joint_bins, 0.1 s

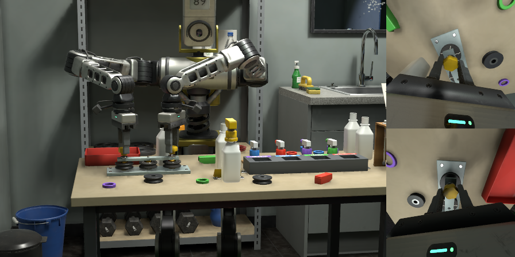R joints 105 46 -112 94 -80 78 -70, 480 -238 80, 0 0 -100, -91 -42 0, 35. L joints 109 -9 -120 68 -58 69 132, 457 -84 79, 0 0 -100, 92 -40 0, 34. Torso joints 342. Base. Camera 2453 14 464, -99 -1 -16, -1 100 0

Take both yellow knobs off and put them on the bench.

127 128 131 128 126 130 95 1 130 126 124 127 133 126 160 1 128 128 128 128
